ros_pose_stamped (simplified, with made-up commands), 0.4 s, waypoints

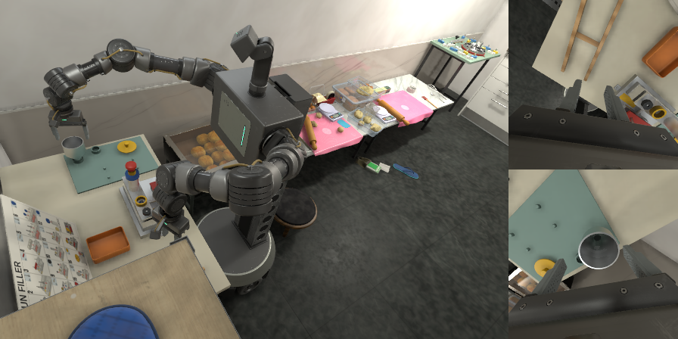R 658 -401 159, -1 1 -100, 94 -33 -1, 101. L 488 253 202, 0 0 -100, 43 -90 0, 41. Base. Camera 684 779 1118, -48 -52 -71, -83 53 17
right_pose: {position: {x: 0.6579, y: -0.4011, z: 0.1589}, orientation: {x: -0.816, y: -0.578, z: 0.001, w: 0.006}}
right_gripper: {position: 0.1005}
left_pose: {position: {x: 0.4877, y: 0.2527, z: 0.2020}, orientation: {x: -0.976, y: -0.219, z: 0.000, w: 0.000}}
left_gripper: {position: 0.0407}
base: {forward: 0.0000, left: 0.0000, turn_left: 0.000}

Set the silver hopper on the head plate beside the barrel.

right_pose: {position: {x: 0.6645, y: -0.4112, z: 0.1471}, orientation: {x: -0.816, y: -0.578, z: 0.002, w: 0.001}}
right_gripper: {position: 0.1035}
left_pose: {position: {x: 0.4874, y: 0.2530, z: 0.2020}, orientation: {x: -0.976, y: -0.219, z: 0.000, w: 0.000}}
base: {forward: 0.0002, left: 0.0000, turn_left: 0.000}
